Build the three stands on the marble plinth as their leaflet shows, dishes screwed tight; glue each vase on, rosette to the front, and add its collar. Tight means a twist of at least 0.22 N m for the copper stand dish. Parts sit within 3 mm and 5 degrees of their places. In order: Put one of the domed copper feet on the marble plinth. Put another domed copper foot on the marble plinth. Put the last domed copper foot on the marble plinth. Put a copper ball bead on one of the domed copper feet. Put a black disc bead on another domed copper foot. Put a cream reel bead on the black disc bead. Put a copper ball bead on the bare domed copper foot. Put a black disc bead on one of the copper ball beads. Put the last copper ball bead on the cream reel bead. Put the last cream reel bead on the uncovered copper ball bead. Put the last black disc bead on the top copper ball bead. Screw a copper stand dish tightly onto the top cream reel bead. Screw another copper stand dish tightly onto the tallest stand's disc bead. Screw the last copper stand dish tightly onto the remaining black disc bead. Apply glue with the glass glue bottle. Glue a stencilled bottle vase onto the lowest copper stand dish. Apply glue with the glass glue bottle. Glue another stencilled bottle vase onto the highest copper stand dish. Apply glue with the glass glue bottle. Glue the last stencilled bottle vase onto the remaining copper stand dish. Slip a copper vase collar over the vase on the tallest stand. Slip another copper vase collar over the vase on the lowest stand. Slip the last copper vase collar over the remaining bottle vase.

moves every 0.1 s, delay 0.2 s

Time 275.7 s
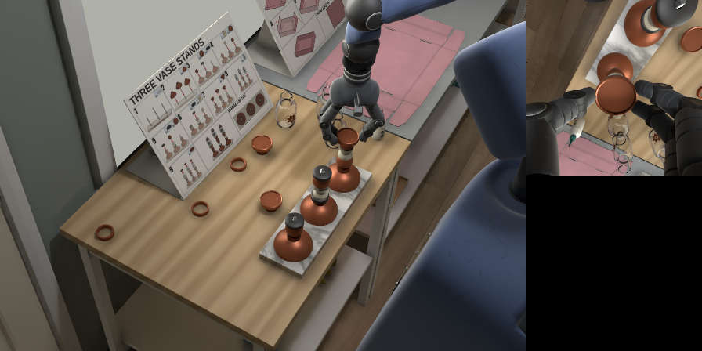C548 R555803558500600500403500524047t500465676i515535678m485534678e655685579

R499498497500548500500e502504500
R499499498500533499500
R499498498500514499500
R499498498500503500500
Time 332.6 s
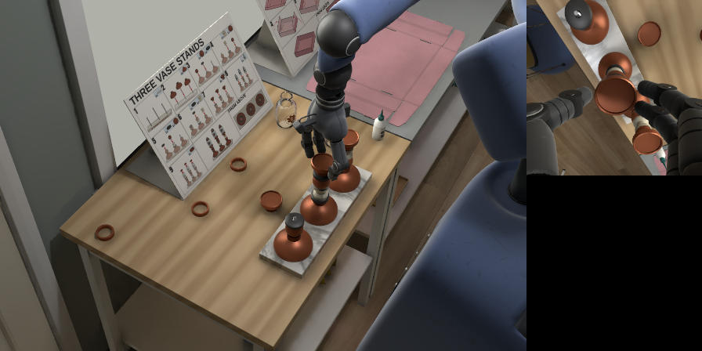C548 R538797531500600499456500590058t500459677i515540678m485540678e622660574

R500498498501499500500t500505500i500496501m500495500
R500498499501498500500t500505500i500495500m500495500
R500499499500499500500t500506500i500495500m500494500
R500499499500503500500t500501500i500494500m500494500
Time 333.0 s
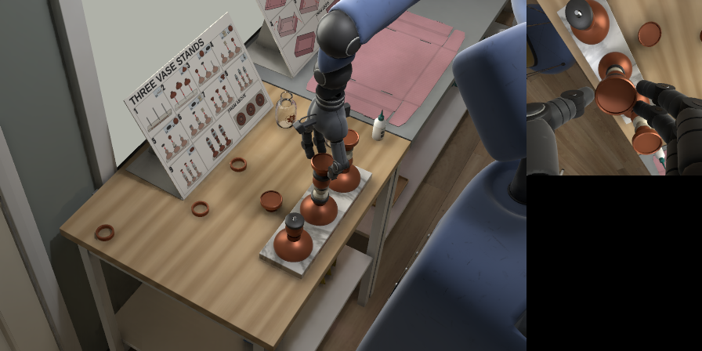C548 R538797531500600500456500590052t500463677i515537678m485536678e622660574

R500499498500519500500t500503499i500498499m500498499e501501500
R499499498500537500500t500508498i500496499m500496499
R499499498501547500500t500512497i500493498m500493498
R499499499501550500500t500511497e503507503
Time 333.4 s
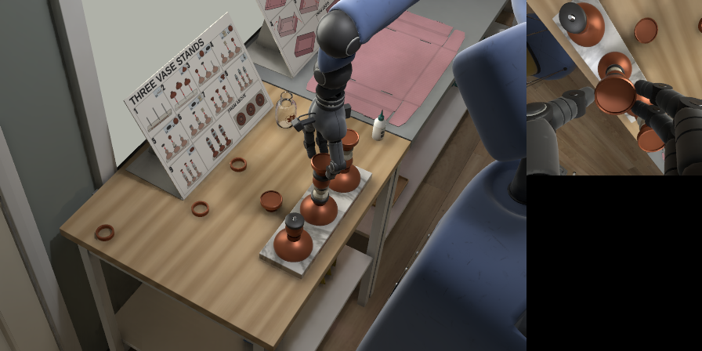C548 R538797531500600500480500598048t500464677i515535678m485535678e622660574

R499499499501550500500t500511497i500492498m500492498
R499498499500550500500e504505502
R500498500500550500500
R500498500501550500500
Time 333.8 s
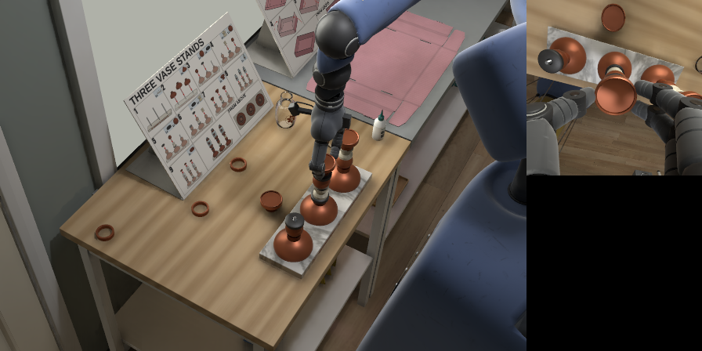C548 R537797530500600500550500587047t500465676i515535678m485534678e622662575

R500498500501550500500e505508503
R500499500501550500500
R500498500501550500500e503505502
R500498500501551500500
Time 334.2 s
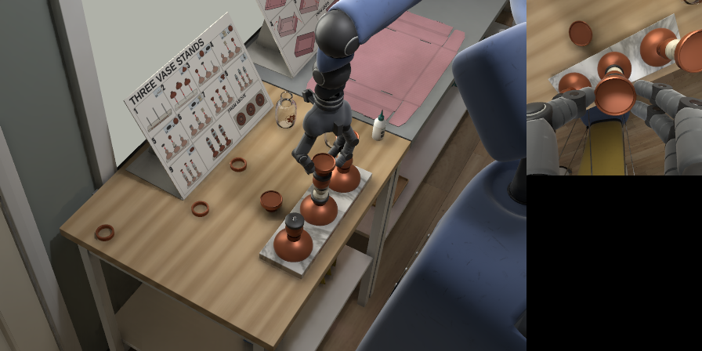C548 R537798531500600500595500531047t500464676i515534678m485534678e623665576

R501499500501550499500e503505502
R501498500501550499500
R501498500501550500500e504505502
R502499500501550500500
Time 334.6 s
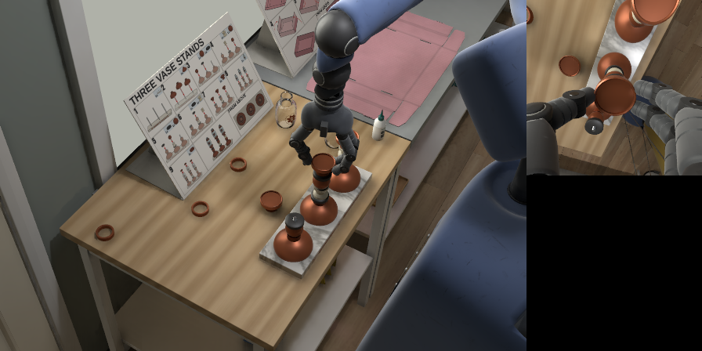C548 R537798531500600500592500460047t500464676i515534678m485534678e624667576

R502499499500550500500e504506502
R502498499500550500500
R502498499500550500500e504507501
R502499499501551499500
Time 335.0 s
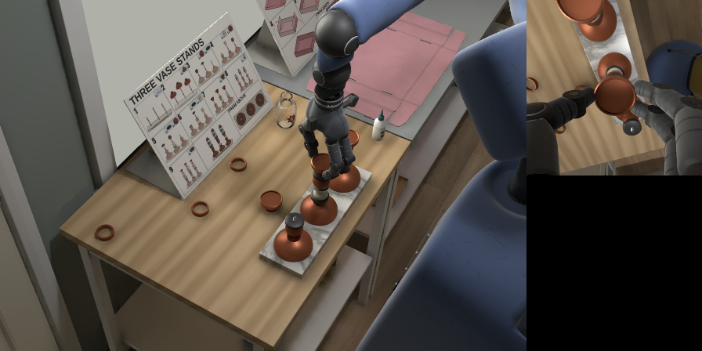C548 R537798531499600500542500409047t500464676i515534678m485534678e625669577

R502498499501550499500e503505502
R502498498500550500500
R502499498500550500500e506505502
R502499498500550500500
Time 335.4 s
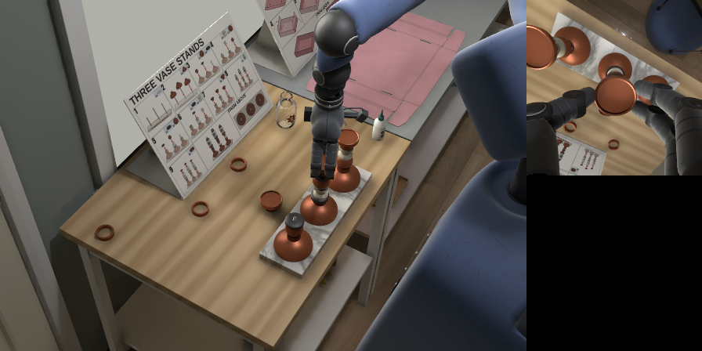C548 R537798531500600500471500404047t500465676i515534678m485534678e626671578

R502498497501550499500
R501498497501550499500e502505502
R501499497500550500500
R501499497500550500500e503504501
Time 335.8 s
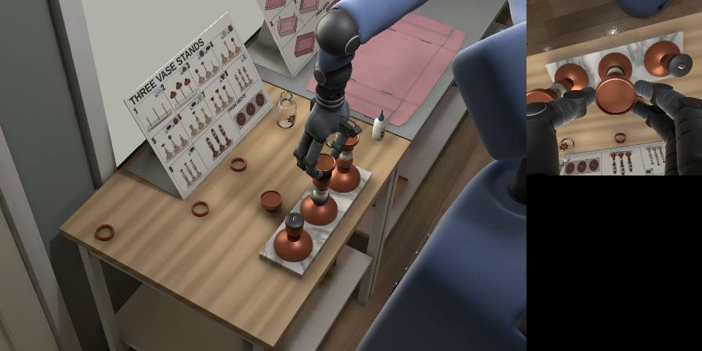C548 R538798531500600500414500448047t500465676i515535678m485534678e626672578

R501499497500550500500
R500499497501550499500
R500499497501550499500e501506502
R500499497500550500500
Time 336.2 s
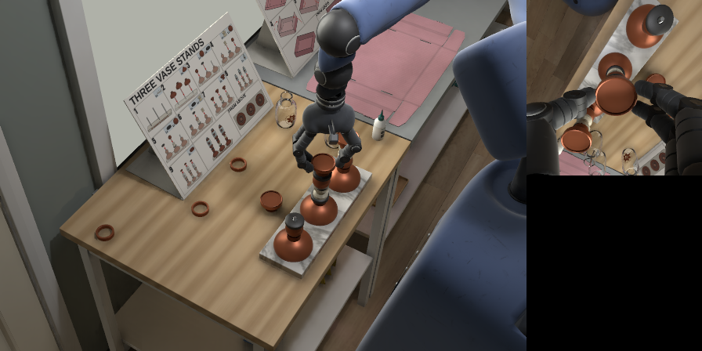C548 R538798531500600500402500518047t500465676i515535678m485535678e626674579

R500498498500538500500e504504501
R500498498500518500500
hold
hold
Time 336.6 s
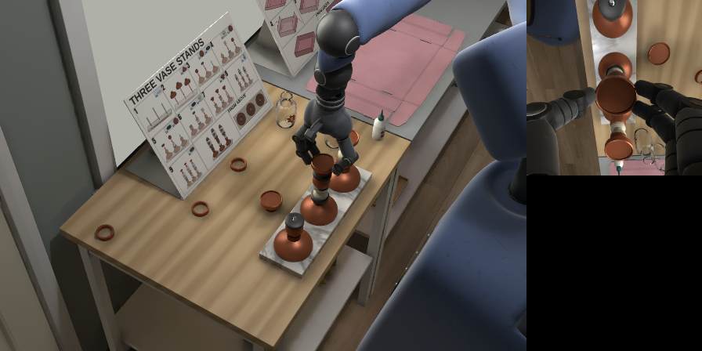C548 R538798531500600500424500565047t500465676i515535678m485535678e626675579

R500499498500501500500t500507499i500495500m500494499
R500499498500502500500t500502500i500498500m500498500
R500498498500500500500t500499500i500501500m500501500
R500499499500495500500t500498500i500502500m500502500
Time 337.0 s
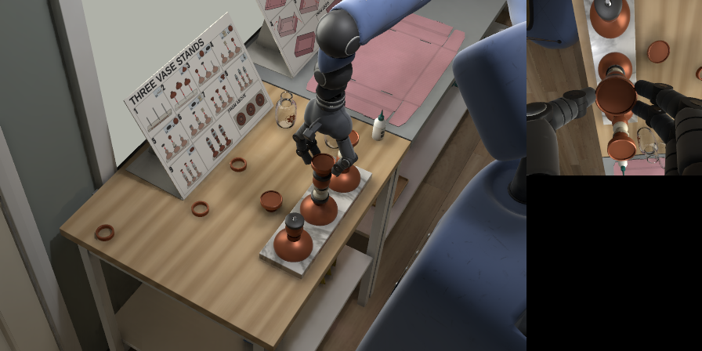C548 R538798531500600500425500566048t500465677i515535678m485535678e626675579

R500499499500479499500t500497500i500503500m500503500
R500499499500461499500t500497500i500503500m500503500e501498500
R500499499500452500500
R500498499500451500500t500498500i500501500e503496499
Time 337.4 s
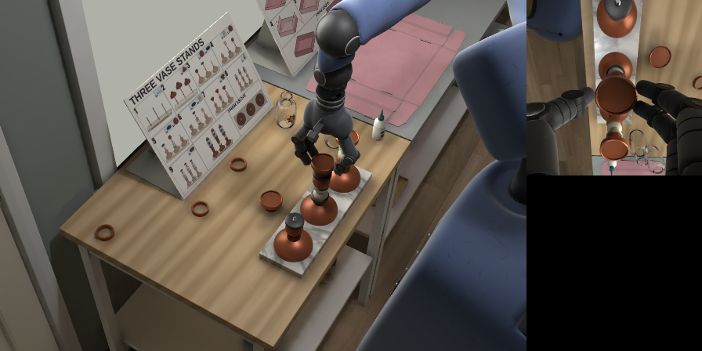C548 R538798531500600500409500542054t500462677i515538678m485538678e626675579

R500498499500451500500t500498500
R500498499500451500500e502497499
R500499499500451500500
R499499499500451500500e501497499
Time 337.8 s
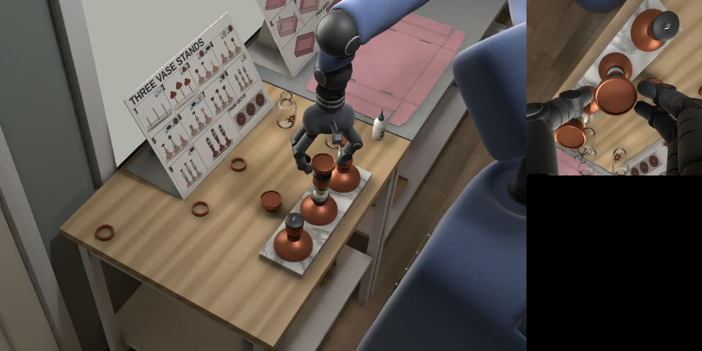C548 R538798531500600500404500472057t500460677i515539678m485539678e626673578

R499499499500451500500
R499498499500451500500e502496499
R500498498500451499500
R500499498500451499500e499496499
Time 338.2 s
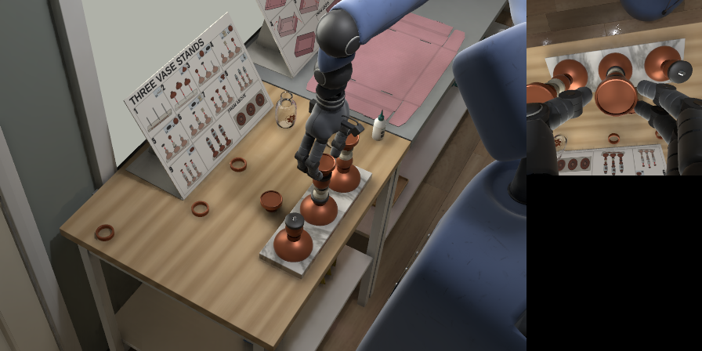C548 R538798531500600500439500421057t500459677i515539678m485539678e626672578

R500500499499451500500
R499499499499451500500e502498499
R499498499500451500500
R499498498500451500500e500496499
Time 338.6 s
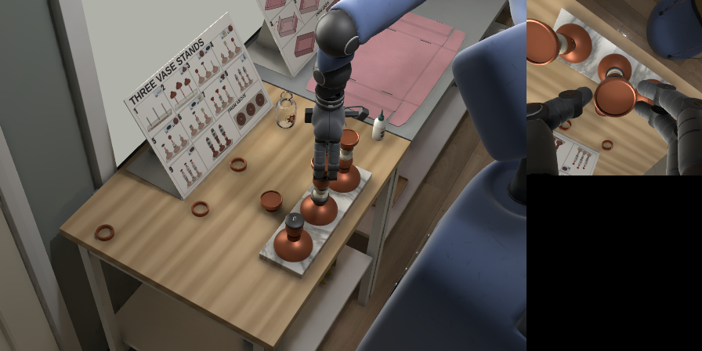C548 R538798531500600500505500400057t500459677i515539678m485539678e625670577

R499498498500450500500
R499498498500451500500e501497499
R500499498500451500500
R500499498500451500500e501497499
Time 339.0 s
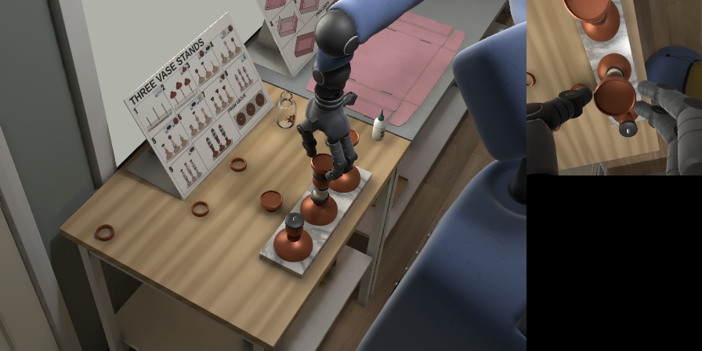C548 R537798531500600500576500435057t500459677i515539678m485539678e624667576

R500499498500451500500
R500499498499451500500e500496498
R500499498499451500500
R499498498500454500500
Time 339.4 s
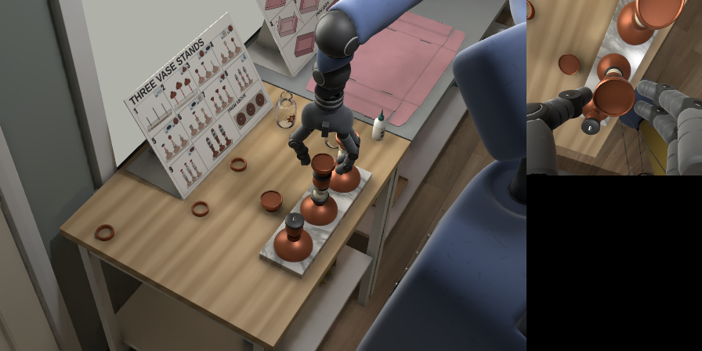C548 R537798531500600500600500492057t500459677i515539678m485539678e623666576

R500498498500471500500
R500498498500489500500
hold
hold
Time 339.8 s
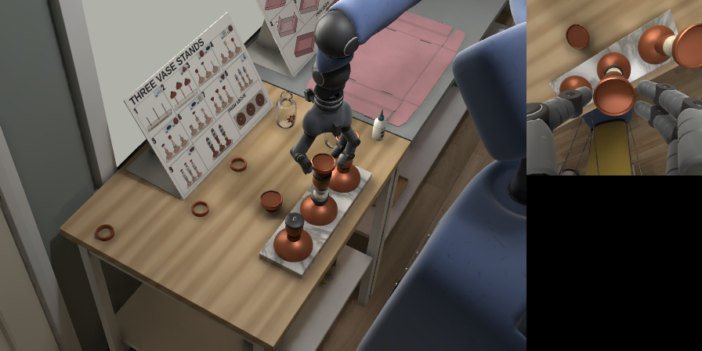C548 R537798531500600500590500543057t500459677i515539678m485539678e623665576

R499499498500499500500t500504500i500496500m500496500
R499499497500498500500t500505500i500495500m500495500
Rt500505500i500495500m500495500
R500499498500505500500t500505500i500495500m500495500e502500500
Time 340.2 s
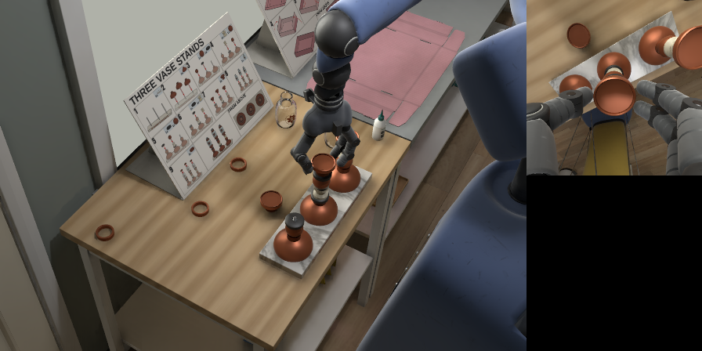C548 R537798531500600500589500545052t500462677i515537678m485536678e623665576

R500499499500522500500t500503499i500498499m500497499e504502501
R500499499501540500500t500510497i500493498m500492498
R500499499501549500500t500518495i500487497m500487497e504507503
R500499499501551500500t500520494i500485496m500485496
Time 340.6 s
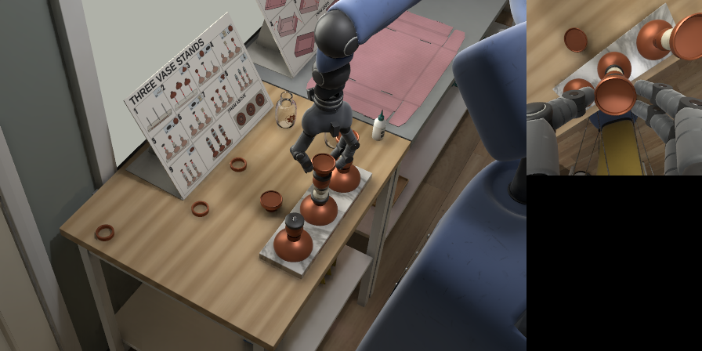C548 R537798531500600500599500517048t500464676i515535678m485534678e623665576

R500498499500551500500t500521494i500485497m500485496e505506502
R500498499500550500500
R501498499501550500500e505506502
R501498499501550500500
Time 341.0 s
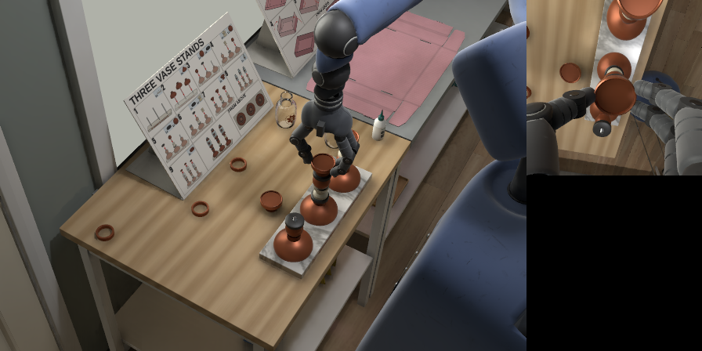C548 R537798531500600500584500446046t500465676i515534678m485533678e624667576

R501498498501551500500e506506503
R501498498500551500500
R501498498500551500500e505506502
R501498498501550500500
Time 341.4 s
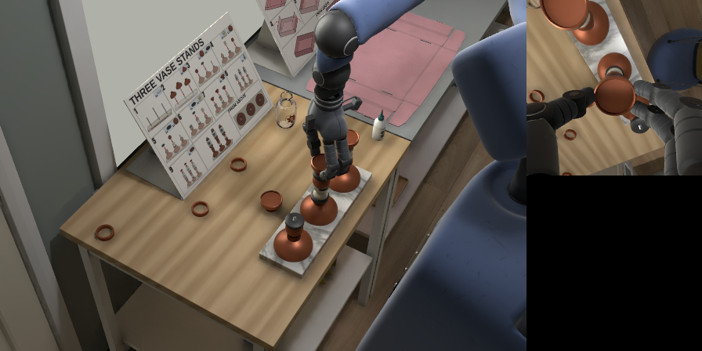C548 R537798531500600500535500406046t500465676i515533678m485533678e624669577

R501498498501550500500e503505501
R501498497500550500500
R501498497500545500500e503505501
R501498497501538500500
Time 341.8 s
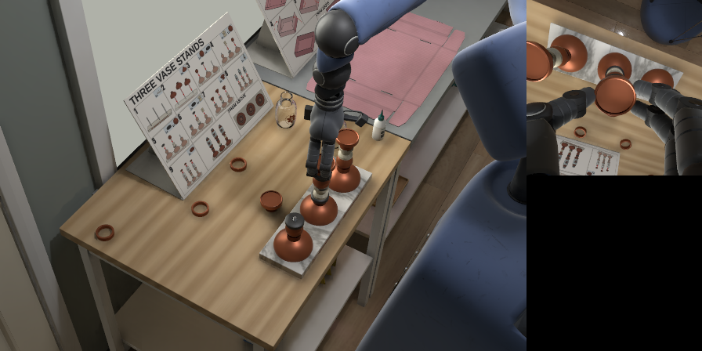C548 R537798531500600500456500410046t500465676i515533678m485533678e626671578

R501498497501532500500
R501498497500530500500e504505501
R501498497500523499500
hold
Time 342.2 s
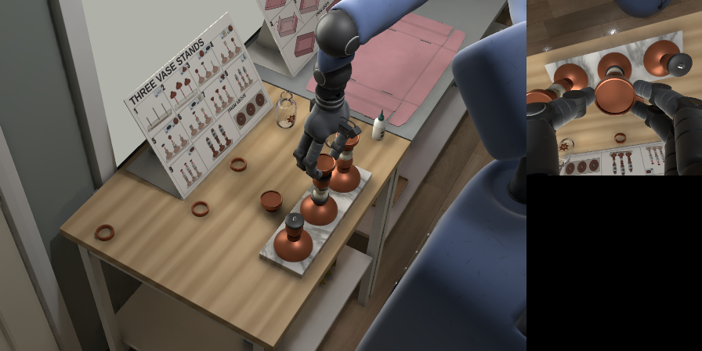C548 R538798531499600500418499442046t500465676i515533678m485533678e626673578

hold
Rt500519495i500487497m500486497
Rt500509498i500493499m500493499
R500497497t500499500i500500501m500500501
Rt500498500i500502500m500501500
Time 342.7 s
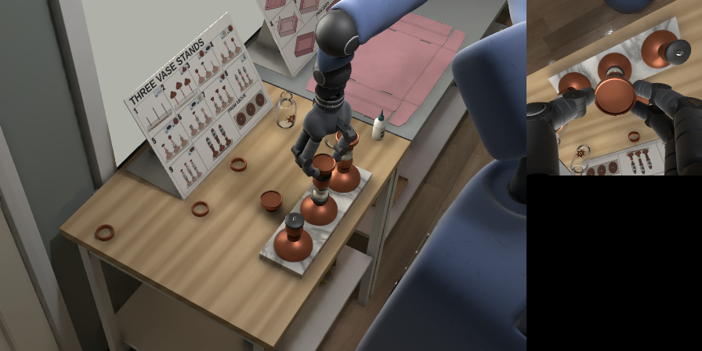C548 R538798531500600500413500450046t500465676i515533678m485533678e626673578

R500496498t500498500i500503500m500502500
R498492499500495500500t500497499i500504499m500503499
R495487500500488500500t500495500i500505500m500505500
R491489501500474500500i500504500m500505500e496492497
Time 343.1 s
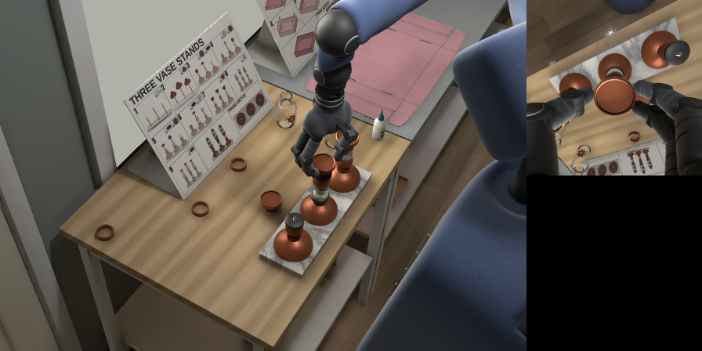C548 R538796531500600500415500448053t500461676i515537678m485536678e626672578

R487493502500462500500t500498500i500503500e492493497
R485496502500455500500e490495498
R484497502500453500500e489495498
R484497503500452500500e489495498
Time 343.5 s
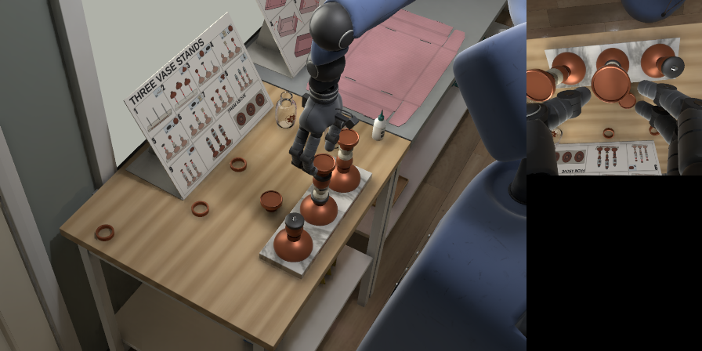C548 R533793532500600500449500414061t500457676i515541678m485541678e622668577

R484497503500452500500e489495498
R484496503500452501500e490495497
R484496502500452501500e490494497
R485497502500453500500e489495497
